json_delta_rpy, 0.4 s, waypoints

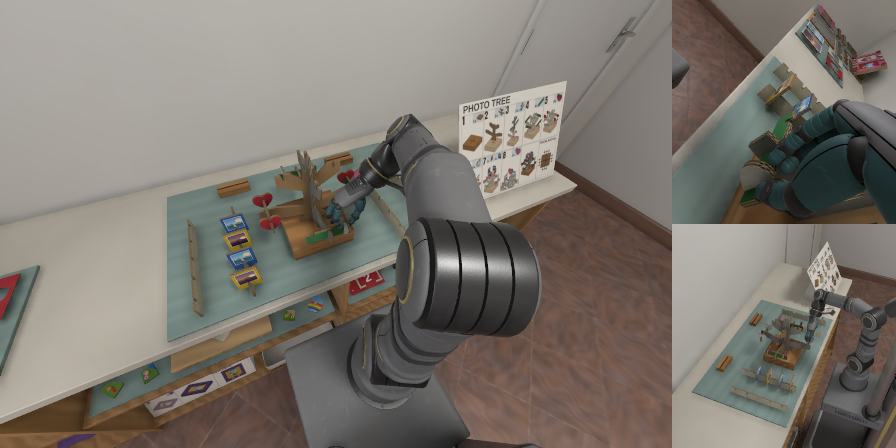R 326 -30 151, 2 7 -100, 8 99 7, 18, tips 13 24 105, 17 53 106, 3 55 106. Base. Head -23 51. Camera 9 128 577, 58 -25 -78, -39 -92 0

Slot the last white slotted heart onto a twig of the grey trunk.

{"arm": {"position": {"x": 0.0, "y": -1.0, "z": 7.8}, "thumb": {"thumb_x": -0.1, "thumb_y": 0.4, "thumb_z": -0.8}, "index": {"index_x": 0.8, "index_y": 0.3, "index_z": -0.3}, "middle": {"middle_x": 0.0, "middle_y": -0.6, "middle_z": -0.9}}, "head": {"pan": 0.1, "tilt": -0.1}}
